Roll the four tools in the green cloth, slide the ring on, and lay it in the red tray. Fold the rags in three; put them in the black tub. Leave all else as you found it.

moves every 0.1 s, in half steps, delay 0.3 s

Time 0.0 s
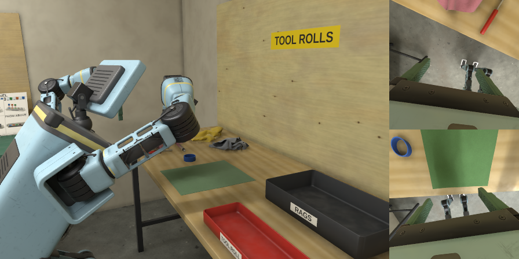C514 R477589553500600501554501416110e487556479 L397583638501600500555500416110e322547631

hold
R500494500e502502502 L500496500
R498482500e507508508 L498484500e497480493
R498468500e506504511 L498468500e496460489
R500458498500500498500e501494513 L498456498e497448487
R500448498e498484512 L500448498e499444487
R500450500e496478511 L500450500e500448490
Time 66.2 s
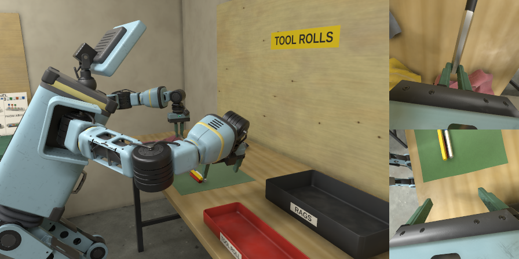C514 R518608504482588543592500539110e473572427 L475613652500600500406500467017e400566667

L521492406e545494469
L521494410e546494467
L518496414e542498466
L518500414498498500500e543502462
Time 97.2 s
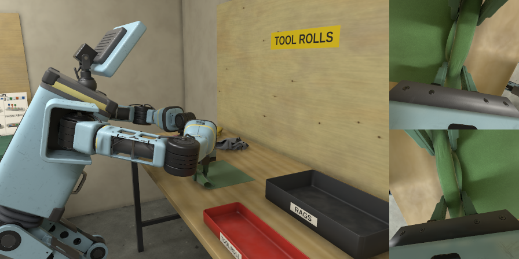C514 R500630544493598517592500539034e488576460 L491629569507598484408501461031e432580631

hold
hold
hold
hold
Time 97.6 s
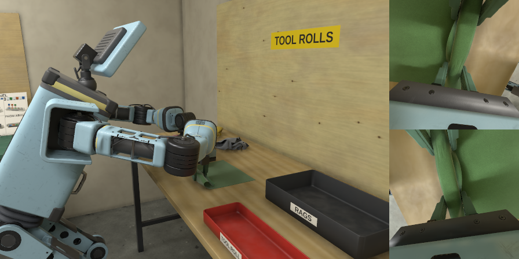C514 R500630544492598517592500539034e488576460 L491629569508598484408501461030e431580631

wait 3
R500500500497500504500 L500498498499500506500e503492496
R498498498496500507500 L498496498496500509500
R498494500496500511500 L498492498496500511500
R498490500493500513500 L496490499495500513500
R496488499492500517500 L494488499492500517500
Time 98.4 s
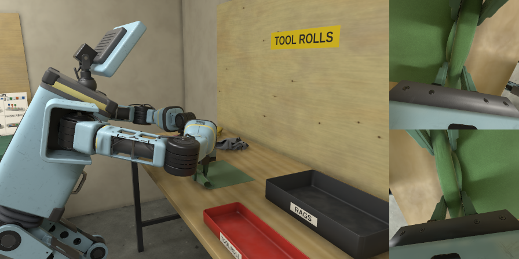C514 R500630544491598515592502539034e488576460 L491629569505598483408498461029e432579631

R494488499492500519500 L495488497490500518497
R495490497492500519500 L493490496492500521496
R493490496490500520500 L493490496491500523508
R493490496489500524500 L491490496489502524500
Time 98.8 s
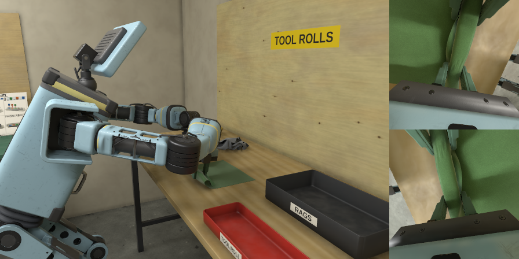C514 R499628544479597511591515539033e489576464 L490627569494597478409486461029e433579628

R493490496488500528500 L491490496486502526500
R493492496488500526500 L491492496488500526500
R493494496489500524500 L491494496488500526500
R493496496489500524500 L493496496489500524500
